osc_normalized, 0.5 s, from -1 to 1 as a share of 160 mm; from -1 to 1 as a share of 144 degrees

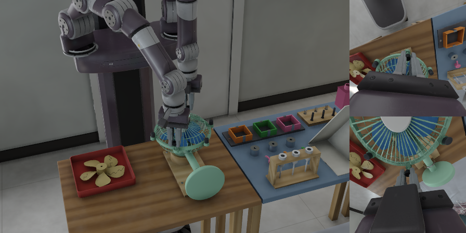R 499 35 906, 0 -1 -100, 49 87 -1, 14. L 308 148 906, -1 1 -100, 49 87 0, 14. Base. Camera 1607 -294 1792, -79 24 -56, 30 95 -3

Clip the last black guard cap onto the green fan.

[-0.001, 0.007, -0.002, 0.002, 0.000, -0.003, 1.00, 0.000, 0.000, -0.006, 0.000, 0.000, 0.000, 1.00, 0.000, 0.000, 0.000]
